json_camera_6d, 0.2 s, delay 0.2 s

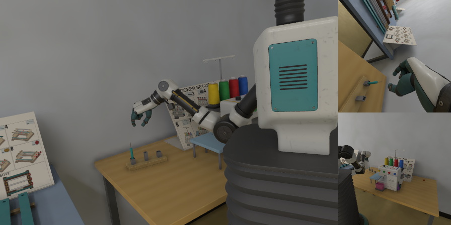R -140 53 1159, -26 78 57, -91 0 -41, 14, tips 15 26 125, 15 67 125, 7 43 74, -10 40 66, -22 39 59. Base. Camera 1277, -10 -96 -25
{"arm": {"position": [-0.140, 0.053, 1.159], "rotation": [0.320, 0.629, -0.708, -0.911, 0.000, -0.412], "gripper": 0.014, "thumb": [0.015, 0.026, 0.125], "index": [0.015, 0.067, 0.125], "middle": [0.007, 0.043, 0.074], "ring": [-0.010, 0.040, 0.066], "little": [-0.022, 0.039, 0.059]}, "base": [0.000, 0.000, 0.000]}

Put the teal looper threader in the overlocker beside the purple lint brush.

{"arm": {"position": [-0.161, 0.130, 1.195], "rotation": [0.484, 0.744, -0.460, -0.803, 0.168, -0.572], "gripper": 0.014, "thumb": [0.015, 0.026, 0.124], "index": [0.015, 0.067, 0.125], "middle": [0.007, 0.043, 0.074], "ring": [-0.010, 0.040, 0.065], "little": [-0.021, 0.039, 0.059]}, "base": [0.000, 0.000, 0.000]}
